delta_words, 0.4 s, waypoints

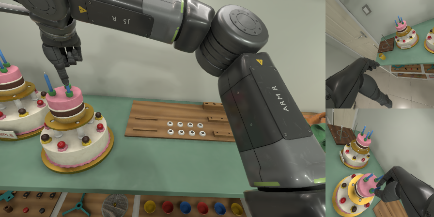R -238 201 376, 0 100 0, -52 0 85, 0, tips 15 37 125, 16 57 126, 7 45 65, -10 42 57, -22 41 52. L -531 121 25, 0 100 0, 57 0 -82, 96, tips 15 12 123, 21 -106 124, 4 -106 125, -13 -107 122, -28 -104 102. Base. Head -35 30. Camera 476, 5 59 80, 100 -8 0

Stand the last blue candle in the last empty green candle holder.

R right 0 open 5t500495500i499505500m500500500r500500500l500500500 L right 0 tipaway 0 B500500501
